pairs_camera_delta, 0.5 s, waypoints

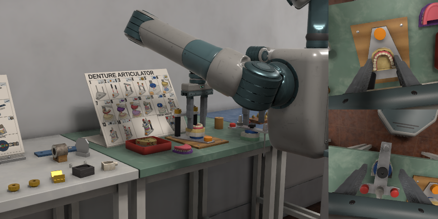R 356 45 1623, -1 99 17, -79 10 -60, 82. L 127 59 1609, -1 98 18, -78 10 -61, 55. Base. Camera 1220, 1 -99 -17

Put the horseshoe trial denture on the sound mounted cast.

R: position x=-1 y=+0 z=+0 | L: position x=+0 y=+2 z=+0 rotation rx=-0.2 ry=+0.5 rz=-0.3 grip=+27 | base forward=+0 left=+0 turn_left=+0.0
